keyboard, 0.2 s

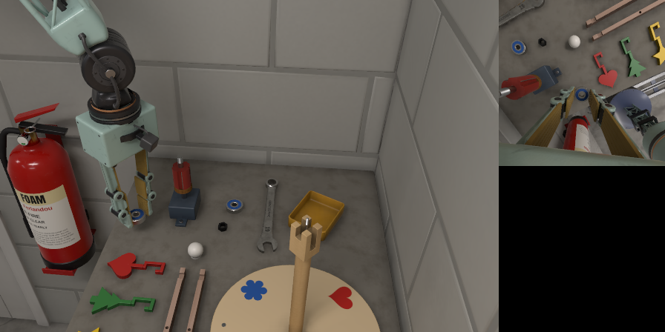R -238 679 713, -1 100 0, -65 -1 -76, 38. Base. Camera 756, 0 62 78, 100 0 0

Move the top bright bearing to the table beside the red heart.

> f32 x10
